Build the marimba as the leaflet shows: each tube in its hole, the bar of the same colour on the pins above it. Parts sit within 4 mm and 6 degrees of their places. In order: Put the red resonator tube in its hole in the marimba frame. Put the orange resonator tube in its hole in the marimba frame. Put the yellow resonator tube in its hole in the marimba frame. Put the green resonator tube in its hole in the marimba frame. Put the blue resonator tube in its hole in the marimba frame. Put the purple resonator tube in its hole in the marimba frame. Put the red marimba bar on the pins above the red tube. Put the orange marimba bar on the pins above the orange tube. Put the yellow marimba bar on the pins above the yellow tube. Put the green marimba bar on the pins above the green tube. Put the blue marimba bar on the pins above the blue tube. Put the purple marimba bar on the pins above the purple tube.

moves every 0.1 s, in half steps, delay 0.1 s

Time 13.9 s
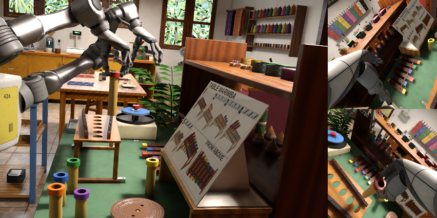C512 R460530545500600499589500546031t515527634i526576635m506574635r489546560e398510458 L482523618500600500405500532104t509510633i526388635m507387635r489457571e415529679

R459504597502492500500t500517496m501493498
R459510595502490500500t500517496
R459516595502490500500t500517496
R459518593500490498500t500517496
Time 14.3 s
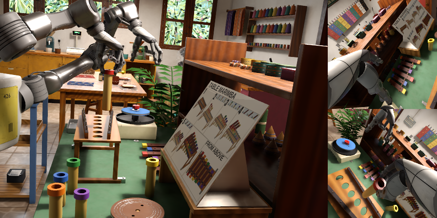C512 R451532567500600500585500552032t515527634i526576635m507574635r489546560e401506471 L482523618500600500405500532104t509510633i526388635m507387635r489457571e415529679

R459518593500490498500t500517496
R459518595502492500500t500517496e509496575
R459522593502492500500t500517496e507498575
R464530582502490500500t500517496e510506563
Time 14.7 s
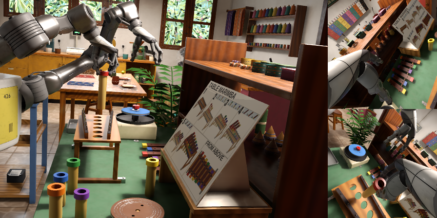C512 R443536588500600499582500558032t515527634i526576635m507574635r489546560e404504487 L482523618500600500405500532104t509510633i526388635m507387635r489457571e415529679

R474538562502490500500t500517496
R484538531t500517496
R493532508t500517496
R496520498t500517496
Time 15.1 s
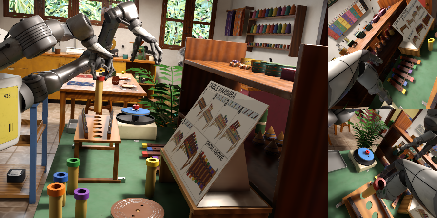C512 R437544602500600500578500563032t515527634i526576635m507574635r489546560e405506497 L482523618500600500405500532104t509510633i526388635m507387635r489457571e415529679

R496510498t500517496
Rt500517496
Rt500517496
Rt500517496
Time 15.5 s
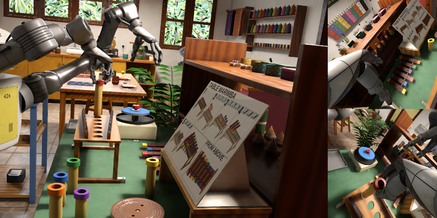C512 R437548602500600500578500563032t515527634i526576635m507574635r489546560e406508497 L482523618500600500405500532104t509510633i526388635m507387635r489457571e415529679

Rt500517496
Rt500517496
Rt500517496
R498500496502500498500t500517496
R499502490504498498500t500517496
R499506490t500517496
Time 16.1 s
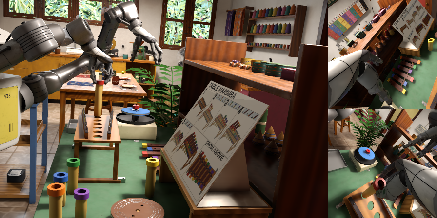C512 R437548602500600501578499563032t515527634i526576635m507574635r489546560e407508496 L482523618500600500405500532104t509510633i526388635m507387635r489457571e415529679

R496510494502500500500t500517496
R496510498t500517496
R498508500t500517496
R498506498t500517496
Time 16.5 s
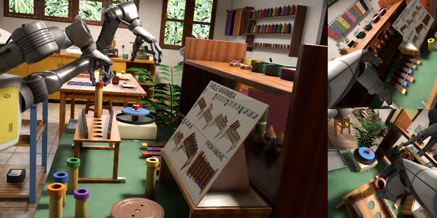C512 R437550601500600502578498563032t515527634i526576635m507574635r489546560e408509494 L482523618500600500405500532104t509510633i526388635m507387635r489457571e415529679

R496502498t500517496
Rt500517496
Rt500517496
Rt500517496
R498512498t500517496
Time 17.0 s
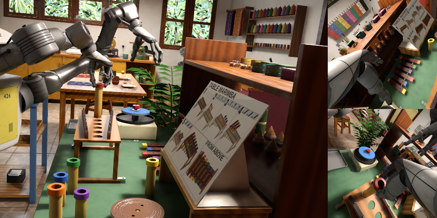C512 R437551601500600502578498563032t515527634i526576635m507574635r489546560e408510494 L482523618500600500405500532104t509510633i526388635m507387635r489457571e415529679

R498538498t500517496
R498564500t499517496
R498584500t499517496e522538500
R496594500t499517496e522542498
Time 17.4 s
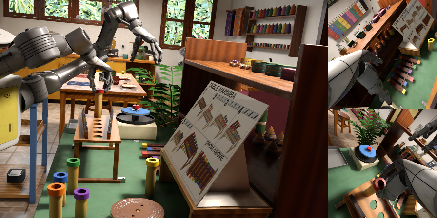C512 R437559601500600502578498563032t515527634i526576635m507574635r489546560e410514493 L482523618500600500405500532104t509510633i526388635m507387635r489457571e415529679

R496594500t499517495
R496580500t499517495
R496560498t499517496
R496534498t499517496
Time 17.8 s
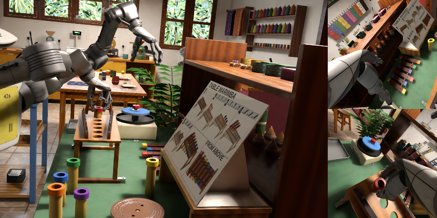C512 R437579601500600502578498563031t515527634i526576635m507574635r489546560e415523494 L482523618500600500405500532104t509510633i526388635m507387635r489457571e415529679

R498512498t499517496
R498500500t499517496
Rt499517496
Rt499517496
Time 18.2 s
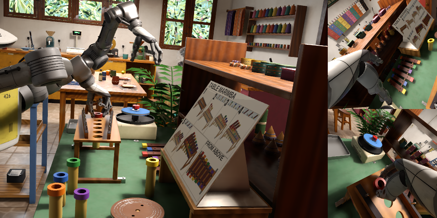C512 R437584601500600502578498563032t515527634i526576635m507574635r489546560e416526494 L482523618500600500405500532104t509510633i526388635m507387635r489457571e415529679

R498500498t500509498i499495499m500497499
R498504498t500501500i500501500m500501500
Rt500499500
hold
Rt500498500i499500500m500500499
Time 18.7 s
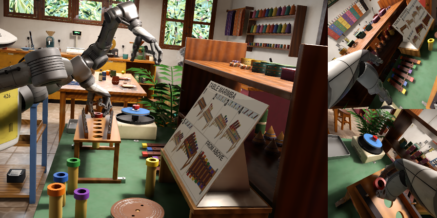C512 R437584601500600502578498563034t515527634i526578636m507575636r489546560e416526494 L482523618500600500405500532104t509510633i526388635m507387635r489457571e415529679

R498498498i500501500m500501500
R496480498t499493500i500505500m500505500r500500501
R496454498t498489500i500508500m500509500r500498505
R497442482500504498500t499492500i500506500m500507500r500497507
